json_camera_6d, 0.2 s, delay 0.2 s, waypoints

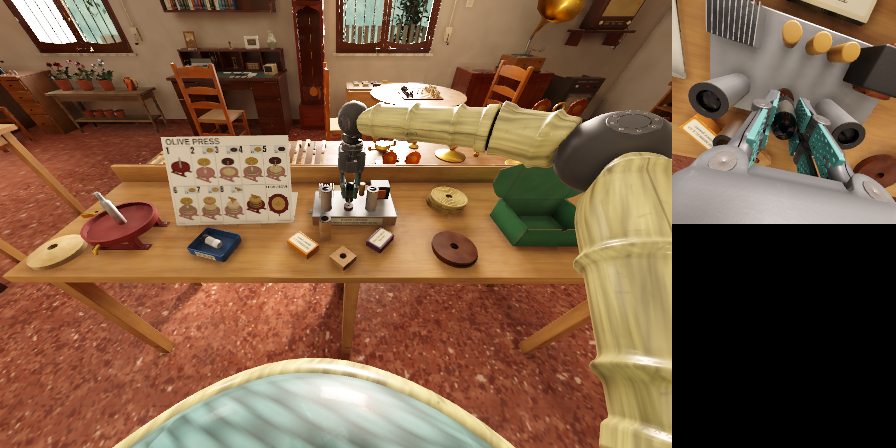R 46 -115 762, -1 73 69, 100 2 -1, 23. Camera 562, 0 -73 -68
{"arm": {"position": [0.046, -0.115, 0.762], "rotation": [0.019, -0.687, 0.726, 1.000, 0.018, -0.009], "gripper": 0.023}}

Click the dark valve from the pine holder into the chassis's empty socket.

{"arm": {"position": [0.046, -0.111, 0.767], "rotation": [-0.008, -0.687, 0.727, 1.000, 0.000, 0.011], "gripper": 0.014}}
